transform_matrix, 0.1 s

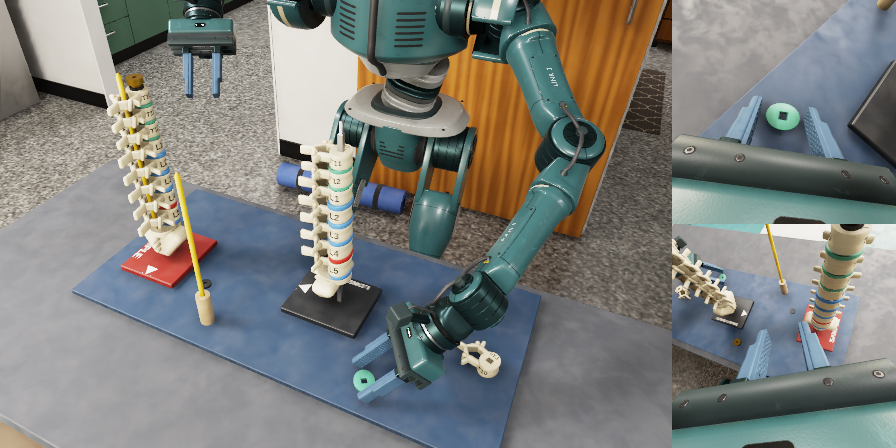R 419 -203 307, 63 35 -69, 50 -87 1, 35. L 640 217 26, 38 -60 -70, -84 -54 0, 52. Base. Camera 1103 405 701, -70 -36 -61, -45 89 0
right matrix: 0.598 0.495 0.630 0.419 0.347 -0.869 0.353 -0.203 0.722 0.008 -0.692 0.307; gripper: 0.035
left matrix: 0.375 -0.843 0.384 0.640 -0.590 -0.537 -0.603 0.217 0.715 0.000 -0.699 0.026; gripper: 0.052
base: 0.000 0.000 0.000

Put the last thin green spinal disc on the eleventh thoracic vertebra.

right matrix: 0.598 0.495 0.630 0.419 0.348 -0.869 0.353 -0.203 0.722 0.008 -0.692 0.307
left matrix: 0.375 -0.843 0.384 0.639 -0.590 -0.537 -0.603 0.218 0.715 0.000 -0.699 0.024; gripper: 0.030
